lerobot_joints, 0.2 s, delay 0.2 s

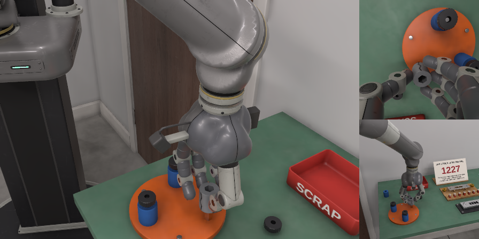R joints -18 49 42 93 -53 65 -141, 452 432 878, -5 -2 -100, -96 -26 5, 29, tips 0 -22 175, 30 15 176, 0 30 179, -30 14 176. Torso joints 744. Base. Camera 881 323 1315, -82 11 -56, 13 99 1
{"j1.pos": -18.1, "j2.pos": 48.9, "j3.pos": 41.6, "j4.pos": 92.6, "j5.pos": -52.9, "j6.pos": 64.9, "j7.pos": -141.4, "grip.pos": 19, "thumb_x.pos": 0.0, "thumb_y.pos": -22.0, "thumb_z.pos": 174.7, "index_x.pos": 30.3, "index_y.pos": 14.9, "index_z.pos": 176.1, "middle_x.pos": 0.0, "middle_y.pos": 29.8, "middle_z.pos": 178.9, "ring_x.pos": -30.3, "ring_y.pos": 13.6, "ring_z.pos": 176.2, "t1.pos": 743.9, "forward.pos": 0.0, "left.pos": 0.0, "turn_left.pos": 0.0}

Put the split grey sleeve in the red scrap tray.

{"j1.pos": -20.9, "j2.pos": 47.7, "j3.pos": 43.0, "j4.pos": 87.0, "j5.pos": -52.6, "j6.pos": 71.7, "j7.pos": -145.6, "grip.pos": 9, "thumb_x.pos": 0.0, "thumb_y.pos": -11.6, "thumb_z.pos": 171.7, "index_x.pos": 30.3, "index_y.pos": 14.4, "index_z.pos": 175.9, "middle_x.pos": 0.0, "middle_y.pos": 16.1, "middle_z.pos": 175.1, "ring_x.pos": -30.3, "ring_y.pos": 13.2, "ring_z.pos": 176.1, "t1.pos": 743.8, "forward.pos": 0.0, "left.pos": 0.0, "turn_left.pos": 0.0}
